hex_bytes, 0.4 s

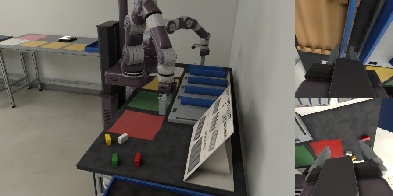R 79 505 959, 0 100 0, -26 0 -97, 94. L 463 634 1975, 0 100 -1, -27 -1 -96, 33. Base. Camera 1567, 0 44 90, 100 0 0

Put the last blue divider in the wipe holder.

7FE8048018008008000008007FE817800800800A5A800800800
